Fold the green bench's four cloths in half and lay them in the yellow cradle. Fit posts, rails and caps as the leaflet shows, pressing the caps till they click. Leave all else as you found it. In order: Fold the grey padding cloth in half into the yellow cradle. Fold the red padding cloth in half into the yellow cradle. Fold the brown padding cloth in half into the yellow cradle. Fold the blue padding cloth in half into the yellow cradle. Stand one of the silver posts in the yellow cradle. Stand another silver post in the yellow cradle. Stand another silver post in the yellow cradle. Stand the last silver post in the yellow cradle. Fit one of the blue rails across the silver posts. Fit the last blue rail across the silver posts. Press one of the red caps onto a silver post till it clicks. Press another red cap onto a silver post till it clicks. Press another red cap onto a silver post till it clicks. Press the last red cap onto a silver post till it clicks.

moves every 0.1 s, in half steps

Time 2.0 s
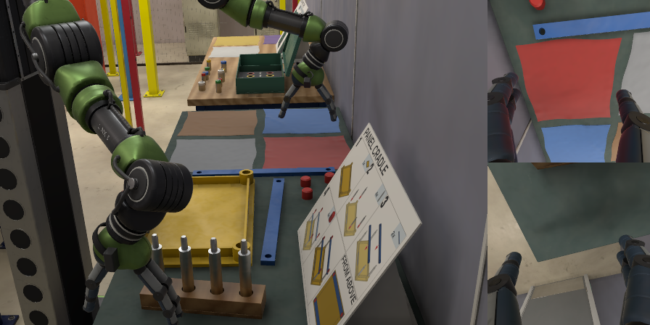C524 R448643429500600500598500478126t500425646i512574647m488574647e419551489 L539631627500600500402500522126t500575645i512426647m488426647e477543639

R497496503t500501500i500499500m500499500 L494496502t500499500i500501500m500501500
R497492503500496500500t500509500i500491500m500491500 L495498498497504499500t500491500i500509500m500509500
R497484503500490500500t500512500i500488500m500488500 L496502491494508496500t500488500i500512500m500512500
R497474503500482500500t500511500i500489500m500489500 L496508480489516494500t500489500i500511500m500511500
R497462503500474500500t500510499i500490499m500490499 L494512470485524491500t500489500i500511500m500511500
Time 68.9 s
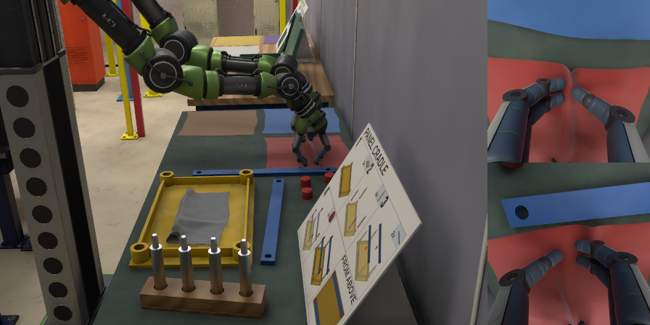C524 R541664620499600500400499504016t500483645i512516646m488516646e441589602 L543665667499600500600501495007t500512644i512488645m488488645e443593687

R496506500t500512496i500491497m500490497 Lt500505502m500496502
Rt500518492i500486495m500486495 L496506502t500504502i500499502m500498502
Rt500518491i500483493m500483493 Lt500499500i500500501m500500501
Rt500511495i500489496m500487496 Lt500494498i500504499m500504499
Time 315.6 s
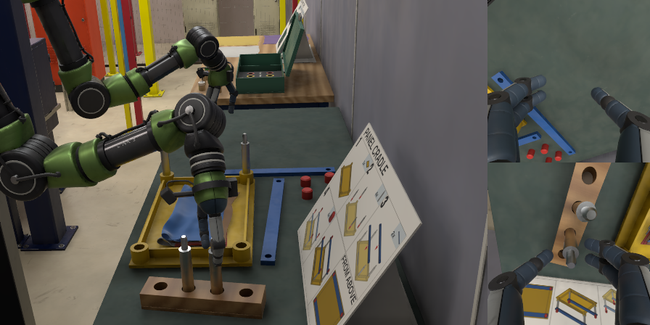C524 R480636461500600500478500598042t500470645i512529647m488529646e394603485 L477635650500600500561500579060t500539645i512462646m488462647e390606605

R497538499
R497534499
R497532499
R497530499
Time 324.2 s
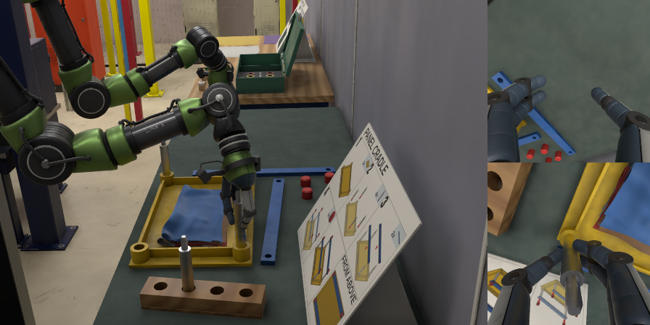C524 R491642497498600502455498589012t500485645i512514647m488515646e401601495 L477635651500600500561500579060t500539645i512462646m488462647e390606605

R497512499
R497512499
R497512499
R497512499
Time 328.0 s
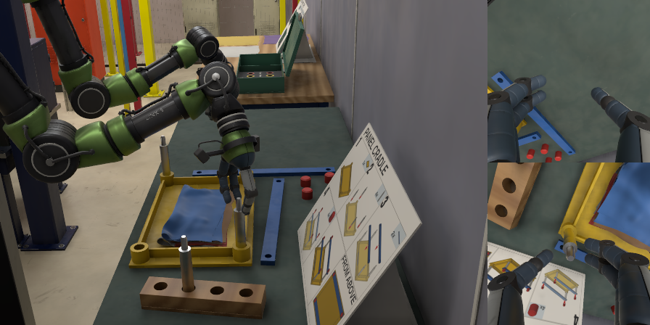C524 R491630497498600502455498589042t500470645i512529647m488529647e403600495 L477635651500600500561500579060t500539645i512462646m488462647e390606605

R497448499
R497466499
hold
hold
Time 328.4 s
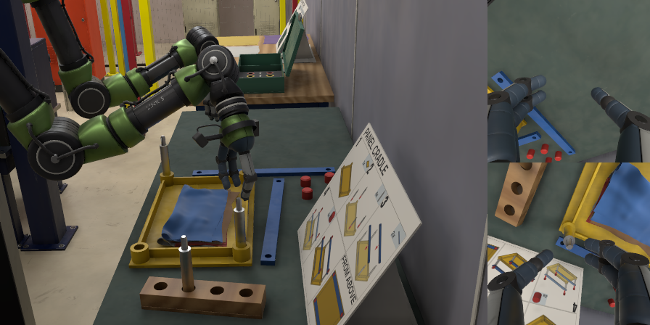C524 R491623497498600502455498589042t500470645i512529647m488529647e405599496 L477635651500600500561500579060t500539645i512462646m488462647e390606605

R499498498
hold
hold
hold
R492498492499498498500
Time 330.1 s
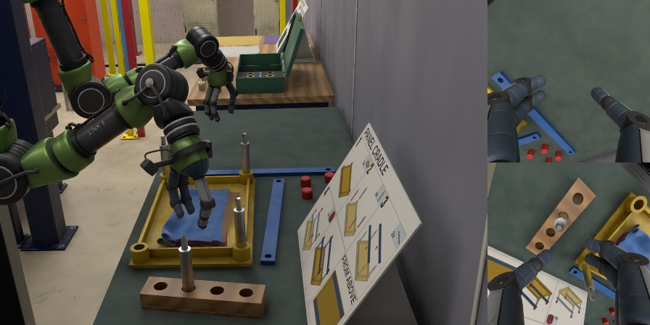C524 R470624469500600500440500580042t500470645i512529647m488529647e382606487 L477635650500600499561500579060t500539645i512462646m488462647e390606605

R474518459498500501500
R489528479498504501500
R496540491498504501500
R498558496500504500500
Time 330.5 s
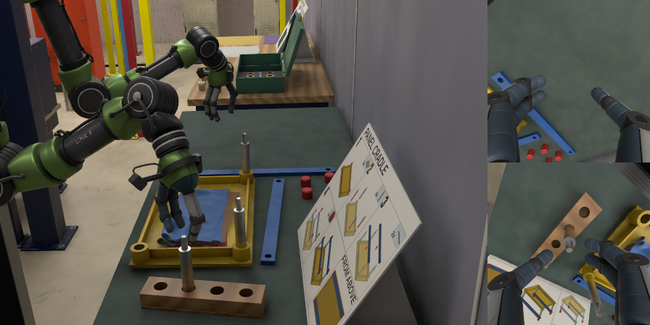C524 R467628464500600500441500581042t500470645i512529647m488529647e378607486 L477635650500600500561500579060t500539645i512462646m488462647e390606605

R497572499
R497576499
R497568499
R497556499
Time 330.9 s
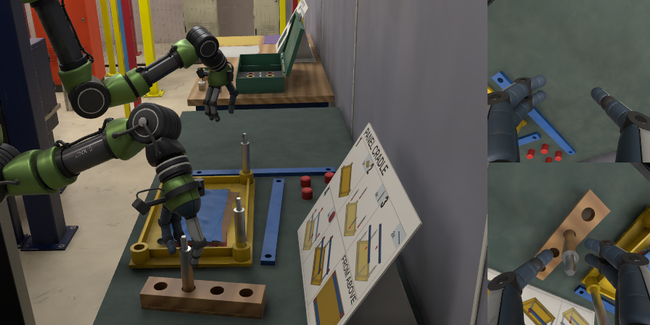C524 R467640463500600500442500581042t500470645i512529647m488529647e374607487 L477635650500600500561500579060t500539645i512462646m488462647e390606605

R497546499499500498500
R499532498
R497522499
R498512501
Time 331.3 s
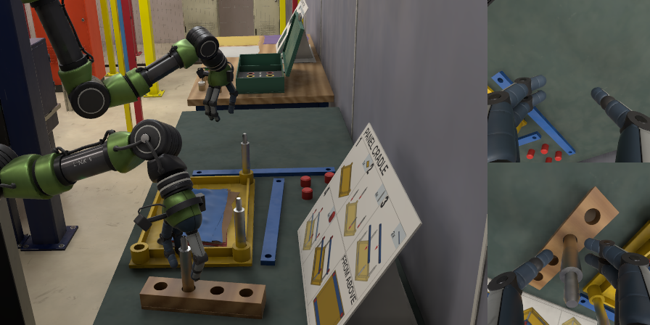C524 R467647463500600500442500581042t500470645i512529647m488529647e372608487 L477635650500600500561500579060t500539645i512462646m488462647e390606605

hold
hold
hold
Rt500503500i500495500m500496500
Rt500502500i500497500m500498500
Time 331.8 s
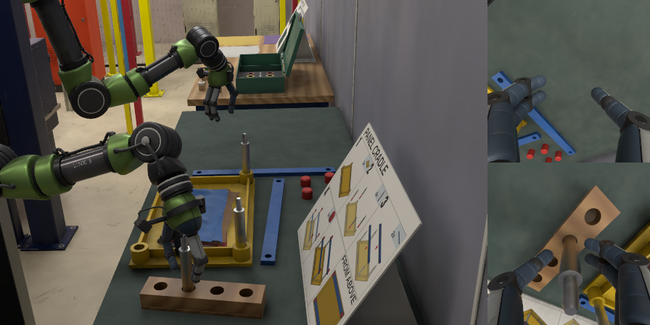C524 R467647464500600500442500581040t500471645i512528647m488528647e372608487 L477635650500600500561500579060t500539645i512462646m488462647e390606605

Rt500507499i500493499m500494499
Rt500501500i500498500m500499500
Rt500507499i500494499m500494499
Rt500499500i500501500m500501500
Rt500502501i500496500m500497501
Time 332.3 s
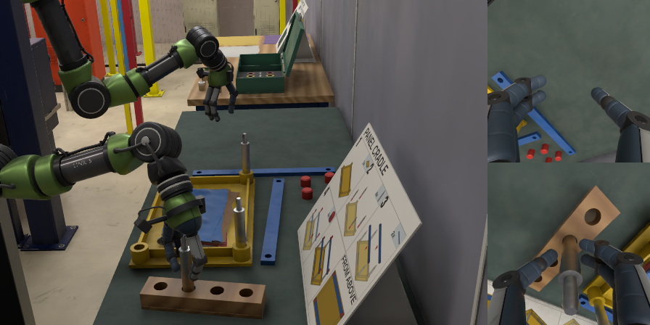C524 R467647464500600500442500581030t500476645i512522646m488523646e372608487 L477635650500600500561500579060t500539645i512462646m488462647e390606605

Rt500503501i500496500m500497501
hold
Rt500505500i500495500m500494500
Rt500505500i500496500m500494500
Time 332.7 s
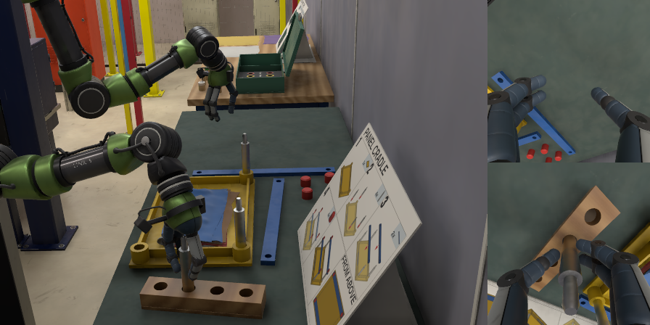C524 R467647464500600500442500581020t500480645i512517646m488519647e372608487 L477635650500600500561500579060t500539645i512462646m488462647e390606605

Rt500505500i500496500m500494500
Rt500505500i500496500m500494500
Rt500500499i500495500m500494500
Rt500504498i500498499m500497498
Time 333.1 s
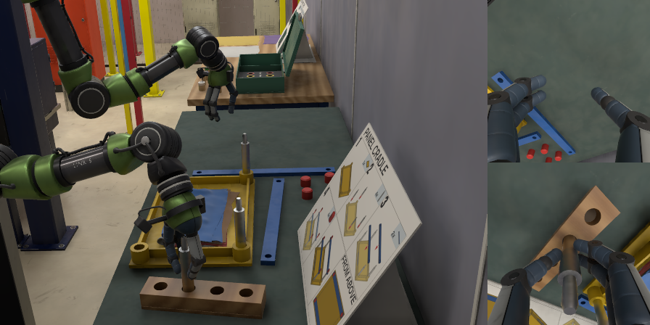C524 R467647464500600500442500581015t500482646i512514647m488514648e372608487 L477635650500600500561500579060t500539645i512462646m488462647e390606605

Rt500510496i500494497m500493496
Rt500517493i500491496m500490495
Rt500516493i500489495m500488495
R497498499t500515494
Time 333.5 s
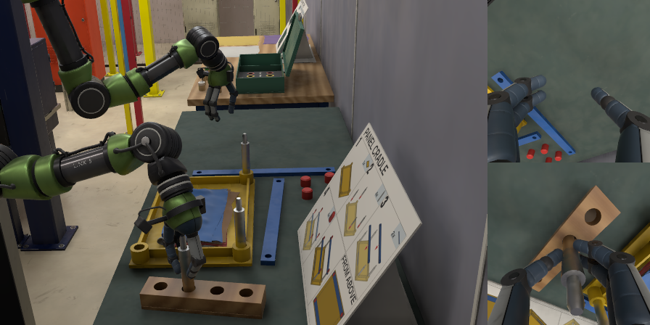C524 R467648464500600500442500581012t500485644i512514646m488514646e372608487 L477635650500600500561500579060t500539645i512462646m488462647e390606605

hold
Rt500514495
hold
hold
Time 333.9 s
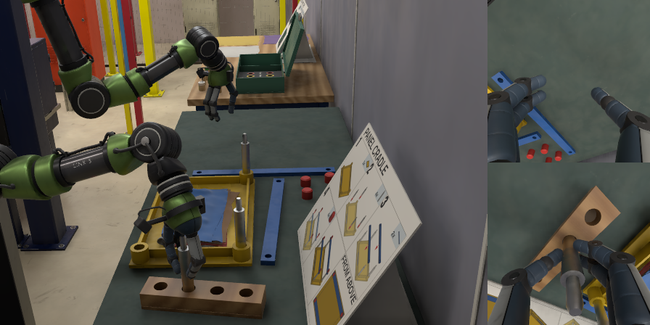C524 R467648463500600500442500581012t500485645i512514646m488514646e372608487 L477635650500600500561500579060t500539645i512462646m488462647e390606605

R497496499
R497494499
R497490499
R498488501
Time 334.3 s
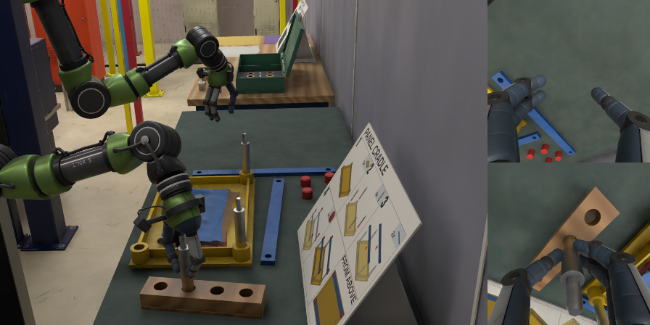C524 R467647463500600500442500581012t500485645i512514646m488514646e372608487 L477635650500600500561500579060t500539645i512462646m488462647e390606605

R500484500
R500482500
R500478500
R497478499
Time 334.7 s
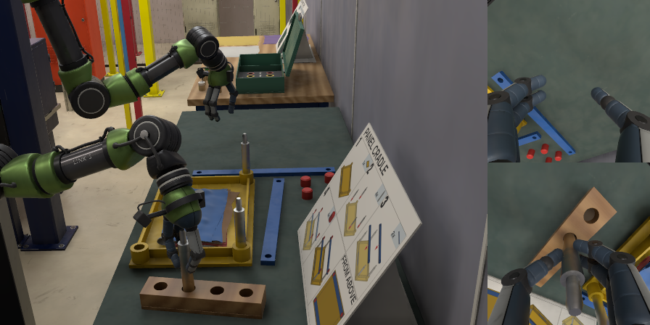C524 R467644463500600500442500581012t500485645i512514646m488514646e372608487 L477635650500600500561500579060t500539645i512462646m488462647e390606605

R498476501
R498474501501500502500
R498470501
R498466501
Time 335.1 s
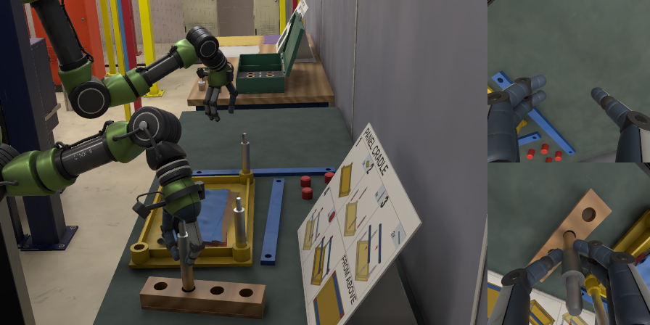C524 R467640464500600500442500581012t500485645i512514646m488514646e374607487 L477635650500600500561500579060t500539645i512462646m488462647e390606605

R498466501
R498468501
R495472504
R490476508500498500500
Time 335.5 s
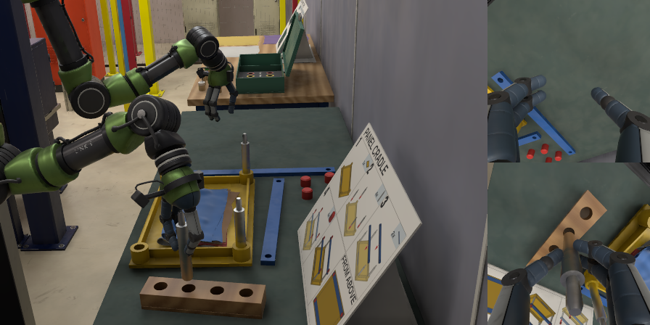C524 R467635464499600500442500581012t500485645i512514646m488514646e375607486 L477635650500600500561500579060t500539645i512462646m488462647e390606605

R484480518500494500500
R476482525500492500500
R469486535500490500500
R465490541500488500500
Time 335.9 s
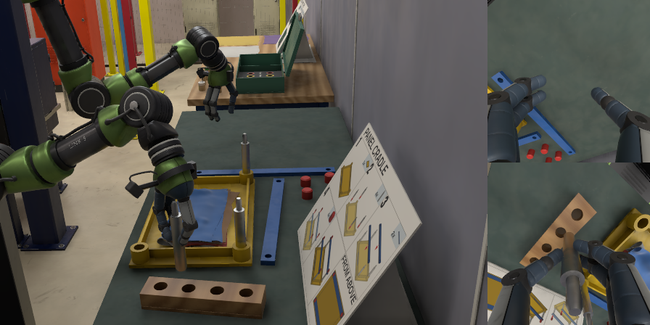C524 R464632468500600500439500579012t500485645i512514646m488514646e373608487 L477635650500600500561500579060t500539645i512462646m488462647e390606605

R453494553502486499500
R441498566502484499500
R429498580502480499500
R423498589500478500500
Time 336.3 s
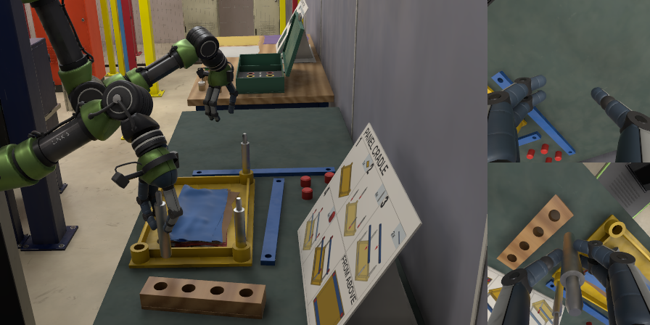C524 R454632480500600500430500572012t500485645i512514646m488514646e363608487 L477635650500600500561500579060t500539645i512462646m488462647e390606605

R425498586500480500500
R432498576501482502500
R445500560503486501500
R455502547503490501500
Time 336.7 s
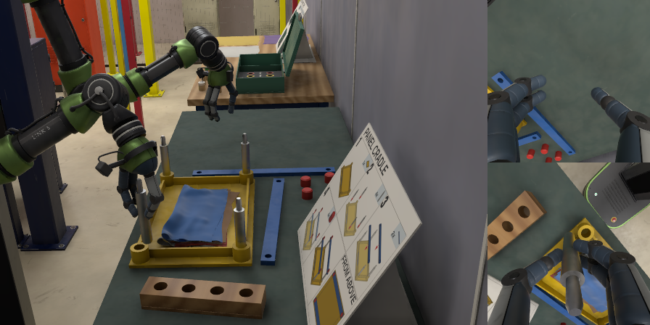C524 R443632493500600500423500564012t500485645i512514646m488514646e352607484 L477635651500600500561500579060t500539645i512462646m488462647e390606605

R464504539503492501500
R468506533500494500500
R476506525500494500500
R480506519
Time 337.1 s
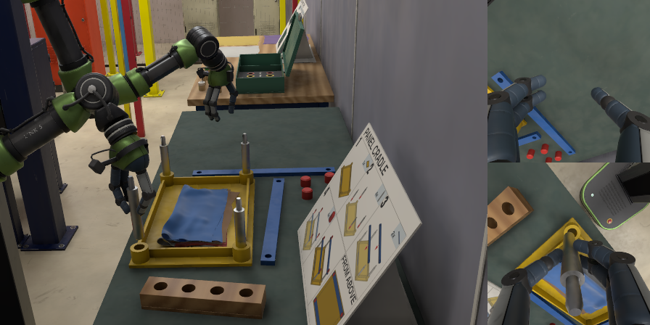C524 R438633498500600500421500561012t500485645i512514646m488514646e348606481 L477635650500600500561500579060t500539645i512462646m488462647e390606605

R488504512
R493504505
R496502502
hold
